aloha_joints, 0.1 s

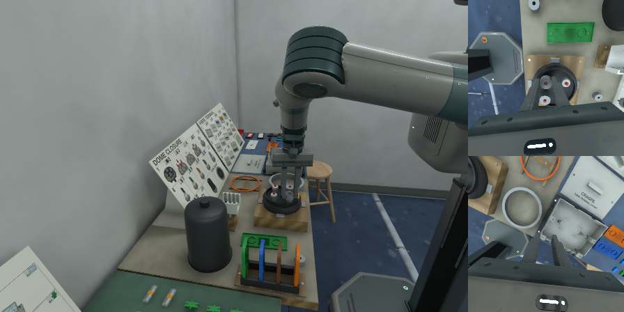R joints 89 59 -94 122 -93 86 44, 505 -303 168, 0 0 -100, 34 -94 0, 30. L joints 107 14 -126 113 -86 55 12, 509 37 110, 0 0 -100, 99 17 0, 29. Torso joints 742. Base. Camera 522 797 601, 21 -89 -41, -98 -21 -4
[1.870, 0.241, -2.202, 1.965, -1.497, 0.952, 0.209, 0.23, 1.556, 1.023, -1.635, 2.132, -1.624, 1.507, 0.767, 0.23, 0.742, 0.000, 0.000, 0.000]

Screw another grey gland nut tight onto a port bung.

[1.871, 0.236, -2.202, 1.970, -1.499, 0.954, 0.218, 0.14, 1.556, 1.024, -1.635, 2.133, -1.624, 1.507, 0.768, 0.23, 0.742, 0.000, 0.000, 0.000]
